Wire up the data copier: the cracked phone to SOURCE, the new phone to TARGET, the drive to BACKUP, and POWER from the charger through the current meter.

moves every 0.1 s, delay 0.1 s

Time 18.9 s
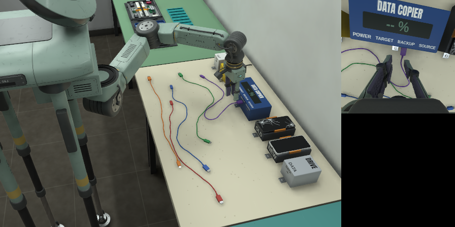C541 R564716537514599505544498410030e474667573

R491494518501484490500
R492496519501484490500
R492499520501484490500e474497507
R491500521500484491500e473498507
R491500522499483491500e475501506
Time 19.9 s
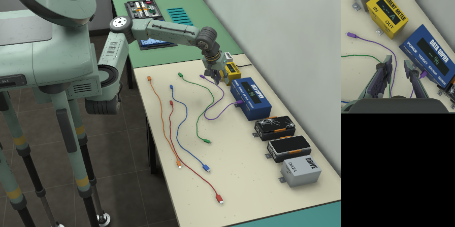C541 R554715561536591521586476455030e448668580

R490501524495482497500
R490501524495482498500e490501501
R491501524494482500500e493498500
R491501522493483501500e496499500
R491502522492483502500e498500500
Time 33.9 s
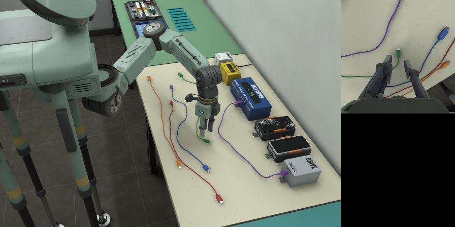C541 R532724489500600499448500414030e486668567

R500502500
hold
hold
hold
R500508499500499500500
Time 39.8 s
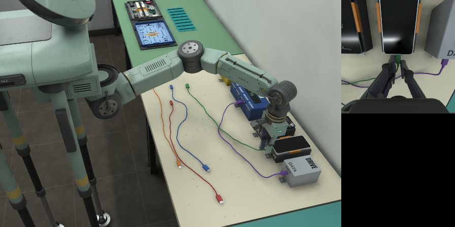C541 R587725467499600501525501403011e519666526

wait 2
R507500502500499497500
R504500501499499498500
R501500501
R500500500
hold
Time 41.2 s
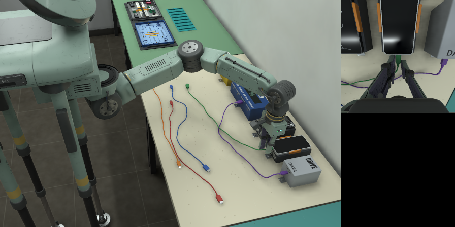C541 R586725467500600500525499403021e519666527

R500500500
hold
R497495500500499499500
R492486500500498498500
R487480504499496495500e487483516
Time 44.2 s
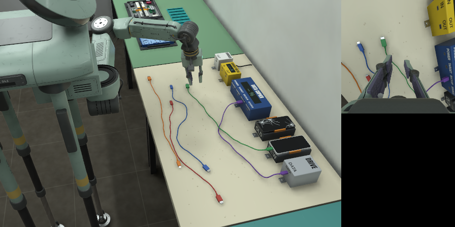C541 R525717566512599509599488493030e429668580

R488512519494492507500e499501500
R493514512495494506500
R497513506497496504500
R499510502499498502500
R499507500499499501500
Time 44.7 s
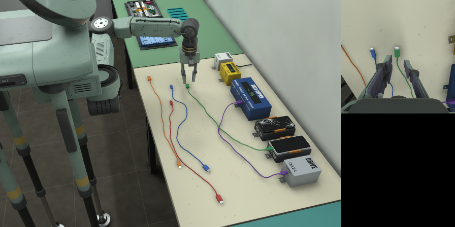C541 R520724573500600500600500506030e430670581

hold
R500501500
hold
hold
R500508500500498500500
R499515499500497500500
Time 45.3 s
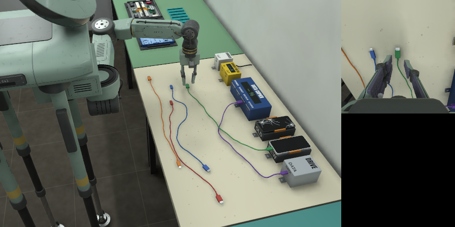C541 R520726573500600500600500507030e430671581

R499518499
R500516500
R500512500
R500508500
R500503500
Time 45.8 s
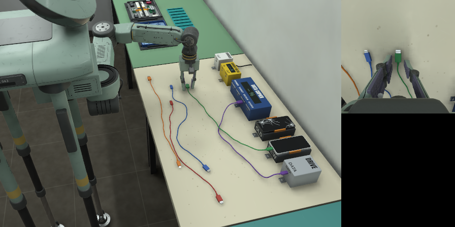C541 R520734573500600500600500509030e430675582

hold
R500501500500500500470
hold
hold
hold
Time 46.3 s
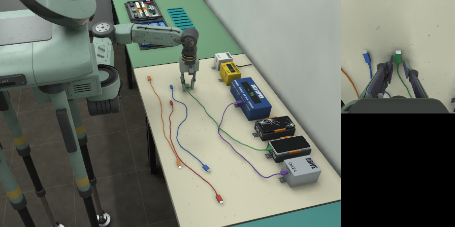C541 R520734573500600500600500509020e430675582

hold
hold
hold
hold
hold
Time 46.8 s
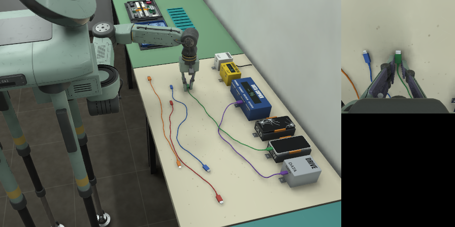C541 R520734573500600500600500509015e430675582

hold
R500492500501501499500
R501483499502503498500e497489498
R502479499504507497500e495487497
R503480499506511495500e493490497
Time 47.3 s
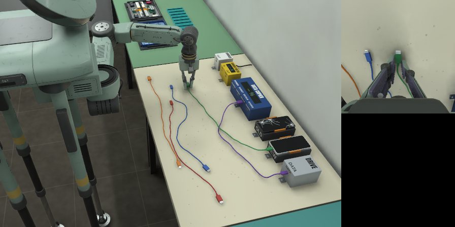C541 R520729573502600502600498506015e428671581

R504481497507514494500
R507480494508515494500
R510483490508515495500
R513487487507515495500
R516492485507516495500
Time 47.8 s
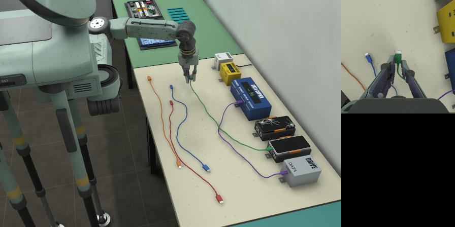C541 R524719569515598514597488478015e427668580

R517497483506516496500e510497500
R518500481506517497500
R518501481505517498500
R519501481504517500500
R519501480503517501500
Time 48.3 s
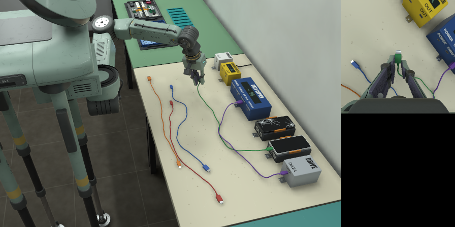C541 R533718560525595518584487448015e435668581

R519501479502518503500
R519502480501518504500e526497499
R519502482500517505500
R519503484499516507500
R520504487499516508500
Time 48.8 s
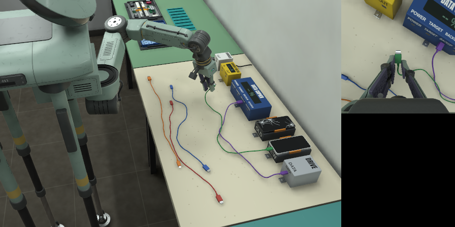C541 R544719549523597512563494422015e450668580

R520505490499515508500
R521506494498515509500
R520507497498515509500
R518507500498513508500
R516506501498512507500
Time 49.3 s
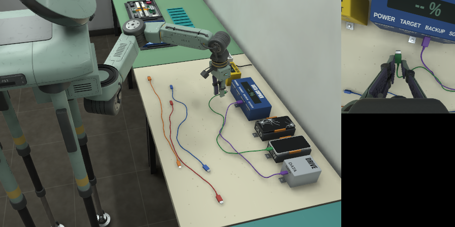C541 R555722545509600504538500408015e468671576

R512504501498509505500e519501493
R509504501498506504500
R508503502499504503500
R506502502
R504501501500501500500
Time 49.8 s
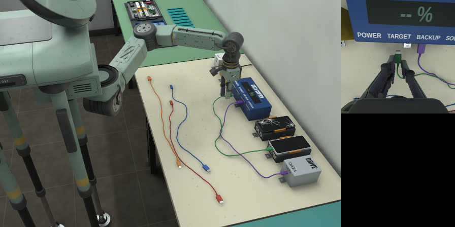C541 R561725546500600500526500403015e475672574

hold
hold
hold
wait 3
R503501501
R506501502
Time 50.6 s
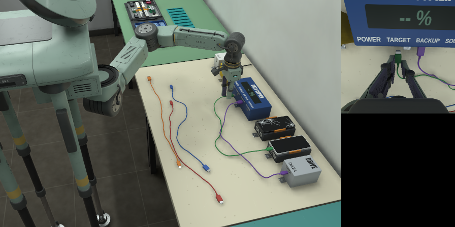C541 R562725546500600500525500403015e476672573

R507501502
R506500501
R505500501
R504500501
R505500501
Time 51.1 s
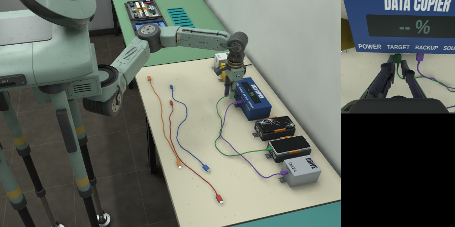C541 R564725547500600500525500403015e478673572

R507500502
R509501503
R512501503501500497500
R513501504
R514501504501499495500
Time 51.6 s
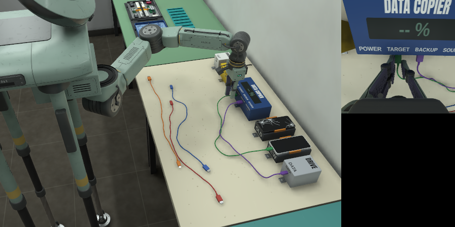C541 R565725547498600500525500403015e481673571

R514501504
hold
hold
R512501503
hold
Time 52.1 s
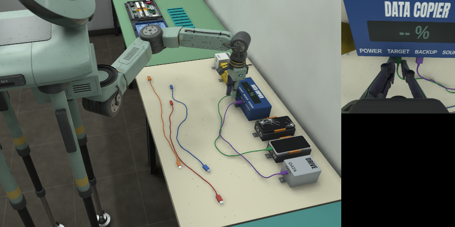C541 R566725547499600500525500403015e481673571

hold
R507501502501500497500
R504501501500500498500e499496500
R501501500
R500501500
hold
R500500500500500500500
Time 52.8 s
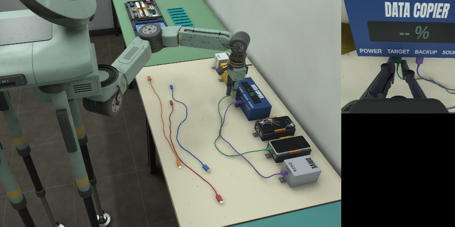C541 R566725547500600500525500403015e480672572

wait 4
R498500500
hold
hold
R498500500500500501515
hold
hold
hold
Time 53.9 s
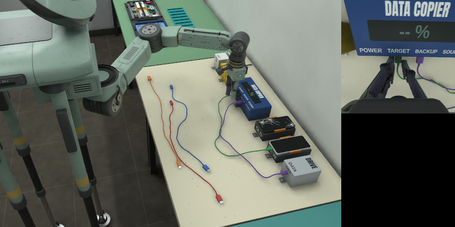C541 R566725547500600500525500403024e479672572

hold
hold
R498495498500501499500
R493487496501502498500
R489481492502504496500
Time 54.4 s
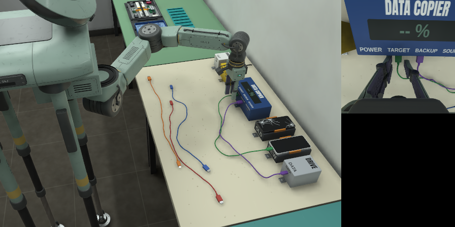C541 R565723547501600500524500403030e478671572

R487480487503508494500
R486483479504511492500
R486488471504512490500e482491505
R486493466504513490500e484492504
R486497463505514491500
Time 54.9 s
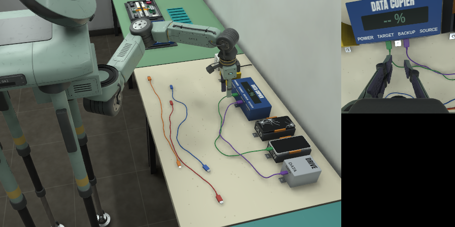C541 R558715536516599506507505400030e468666575

R487500461504514492500
R487501459503514492500
R487501459503515494500e502498499
R486501458502515495500e505496497
R486501456502516497500
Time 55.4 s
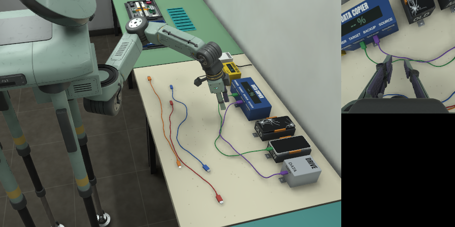C541 R550715514532594507481513403030e468665575

R485502456501516499500
R485502456501516501500
R485502456501515503500e523495489
R485502456501516505500e527493484
R485501458501515507500e529495483
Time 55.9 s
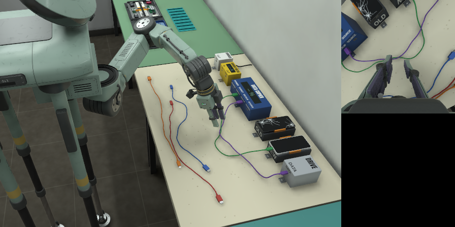C541 R541715489533594499453516413030e480663568

R486501460501514508500e531496480
R486502460501514509500e532496476
R486503461502514510500
R487503463503514510500
R488506467503513510500
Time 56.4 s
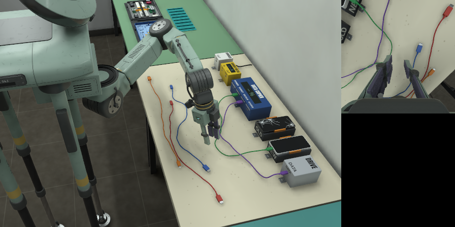C541 R533716468516599496429509430030e498661554

R490511473502511509500
R493514481502508508500
R495515488502507506500
R497513494501505503500e508504491
R499509498501502502500
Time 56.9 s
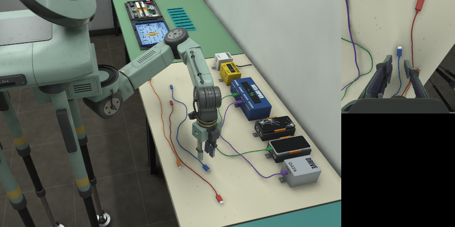C541 R529723456501600499417501444030e508664544

R500506500
hold
R500501500
hold
hold
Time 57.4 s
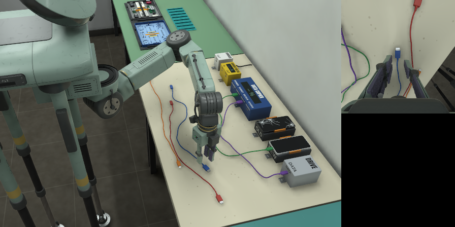C541 R529725456500600500417500444030e509665544

R501508501500501500500
R501515501500502500500
R501518501
R500516500
R499512500
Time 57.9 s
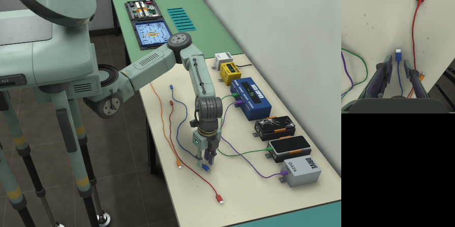C541 R529732456500600500416500446030e510669544

R500508500
R500504500
hold
R500501500500500500470
hold
hold
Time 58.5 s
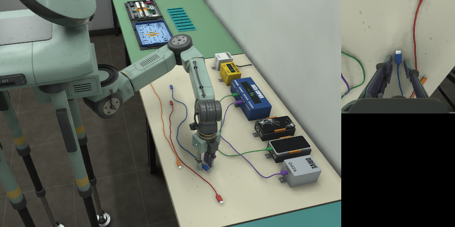C541 R529734456500600500416500446029e510670545

hold
R500501500
hold
hold
hold
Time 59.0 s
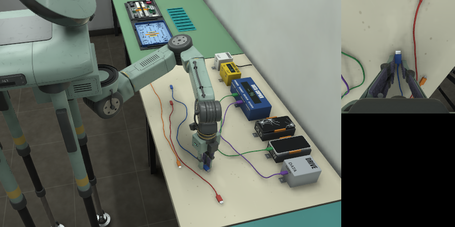C541 R529734456500600500416500446015e510670544

hold
hold
R501491501499498499500e496492501
R501480502499496498500
R502474504498493495500
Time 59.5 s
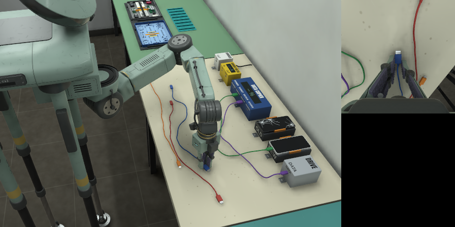C541 R529732456501600499417500444015e509667545

R504473508497490493500
R507475515496487492500
R510479522496485492500
R513487529497485492500e472492524
R514495532498485492500e472495524
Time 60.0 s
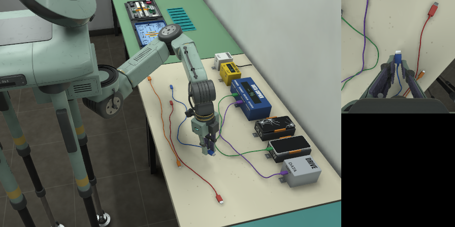C541 R533718464515599495432507427015e497661556

R515499535498484493500e472500524
R515500536497484494500e472503522
R515501538498483496500
R515501538499483497500
R515502538499483499500
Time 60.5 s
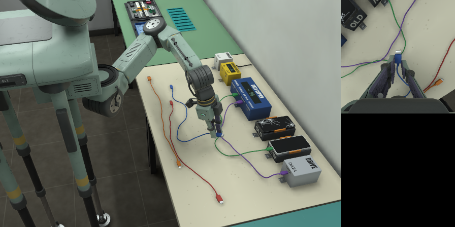C541 R541718484527596497459509409015e483663567

R516502538498483501500
R515501537498483503500e487501507
R514501537499483505500e490497504
R515502535498484506500e496499501
R517504534498484507500
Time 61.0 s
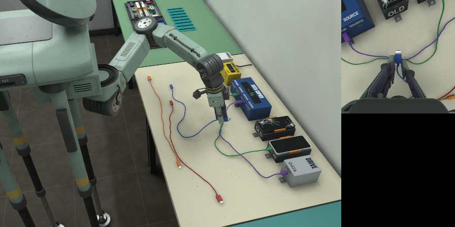C541 R550719505522598502490505401015e476664571

R520505529498485508500
R523507525498485509500
R522508518498487508500
R521508512498489507500
R518507508498491505500
